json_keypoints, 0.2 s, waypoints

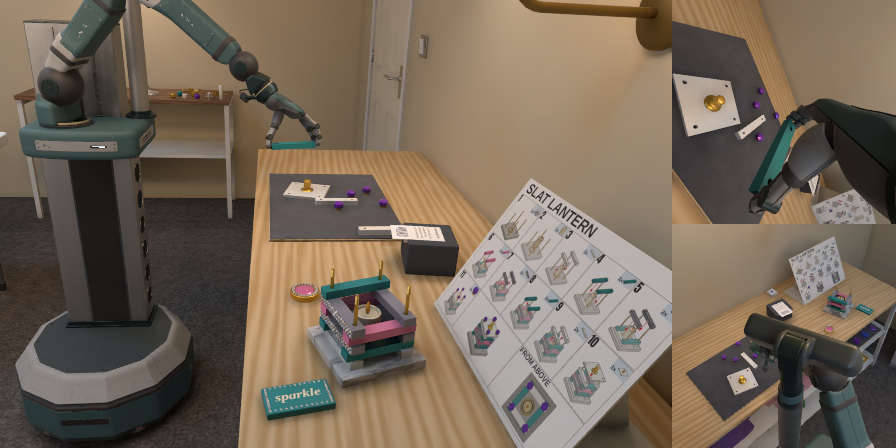R 200 625 182, 36 11 -93, -23 97 3, 96, tips 15 -20 119, 22 112 121, 4 111 123. Base. Camera 1597 566 545, -91 12 -39, 11 99 5
{"arm": {"points": [157.1, 611.5, 292.8, 213.3, 568.5, 179.9, 186.4, 681.3, 183.2], "thumb": [14.7, -20.3, 118.6], "index": [21.5, 112.4, 120.6], "middle": [4.0, 111.1, 122.6]}, "base": [0.0, 0.0, 0.000]}

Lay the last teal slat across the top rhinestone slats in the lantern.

{"arm": {"points": [154.1, 612.1, 293.8, 210.2, 568.9, 180.9, 183.3, 681.7, 183.9], "thumb": [13.7, -13.8, 120.0], "index": [20.9, 104.2, 123.0], "middle": [4.0, 106.9, 123.4]}}
